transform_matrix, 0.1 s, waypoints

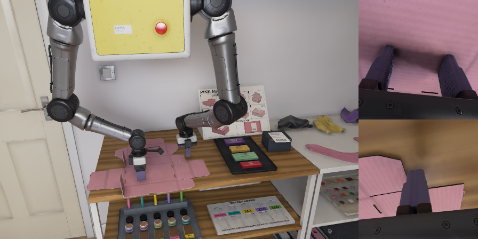R 283 -149 28, 1 -5 -100, 14 -99 5, 0. L 138 76 15, 0 0 -100, -99 -14 0, 64. Base. Camera -875 -98 677, 93 -1 -37, -2 -100 -3
right matrix: 0.990 0.137 0.006 0.283 0.138 -0.989 -0.051 -0.149 -0.001 0.052 -0.999 0.028; gripper: 0.000
left matrix: 0.137 -0.991 0.000 0.138 -0.991 -0.137 -0.001 0.076 0.001 0.000 -1.000 0.015; gripper: 0.064
base: 0.000 0.000 0.000

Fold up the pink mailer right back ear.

right matrix: 0.990 0.138 0.006 0.284 0.138 -0.989 -0.052 -0.149 -0.001 0.052 -0.999 0.018
left matrix: 0.140 -0.990 0.001 0.138 -0.990 -0.140 -0.004 0.076 0.004 0.000 -1.000 0.008
